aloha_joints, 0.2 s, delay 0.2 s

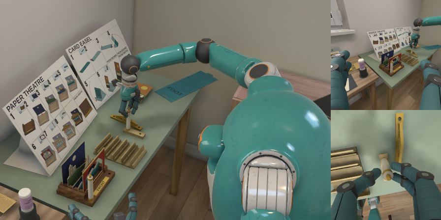R joints 69 66 -60 89 -103 87 -36, 516 -344 866, 3 -11 -99, -28 -95 10, 17, tips 0 -17 145, 12 16 147, -12 17 147. L joints 1 32 36 127 -73 68 -137, 380 292 1051, 62 -78 -8, -78 -62 -4, 126, tips 0 75 145, 12 -74 147, -12 -74 147. Torso joints 470. Base. Camera 147 896 1790, 14 -81 -57, -97 -23 9
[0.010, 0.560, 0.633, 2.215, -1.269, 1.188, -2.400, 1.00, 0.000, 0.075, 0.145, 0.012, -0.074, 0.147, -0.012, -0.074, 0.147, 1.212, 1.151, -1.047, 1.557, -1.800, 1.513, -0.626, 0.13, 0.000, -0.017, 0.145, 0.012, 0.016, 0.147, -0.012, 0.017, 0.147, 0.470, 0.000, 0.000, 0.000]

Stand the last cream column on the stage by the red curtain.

[0.010, 0.560, 0.633, 2.215, -1.269, 1.188, -2.400, 1.00, 0.000, 0.075, 0.145, 0.012, -0.074, 0.147, -0.012, -0.074, 0.147, 1.213, 1.151, -1.047, 1.557, -1.800, 1.514, -0.626, 0.00, 0.000, -0.012, 0.145, 0.012, 0.010, 0.147, -0.012, 0.008, 0.147, 0.470, 0.000, 0.000, 0.000]
